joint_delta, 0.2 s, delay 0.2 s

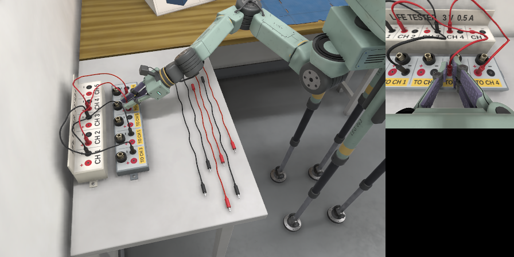R joints 64 97 -85 117 -130 57 63, 862 -20 57, 84 7 -54, 9 -100 0, 10. Torso joints 570. Base. Camera 728 667 772, -7 -61 -79, -99 12 0

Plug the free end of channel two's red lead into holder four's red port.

R499506505495522504491515 B500500500
